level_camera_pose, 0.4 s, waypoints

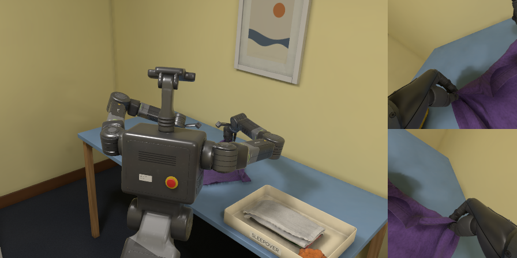R 212 875 1849, -3 99 12, -19 -12 97, 0, tips 14 43 124, 22 51 126, 8 52 128, -12 47 122, -28 49 109. L -39 876 1817, 0 99 12, -1 12 -99, 0, tips 17 -42 125, 23 -53 126, 8 -50 127, -13 -47 122, -28 -49 109. Base. Camera 1721, 1 40 92, 100 -3 0
R553719712497599512481488597000t500500500i500500500m500500500r500500500l500500500 L490719704500599512499512401000t500500500i500500500m500500500r500500500l500500500 B500500500

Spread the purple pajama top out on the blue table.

R552725721499600502480498598000t505531484i497481491m497487493r500501500 L489725713500600502499502400001t502466483i496519492m496512493
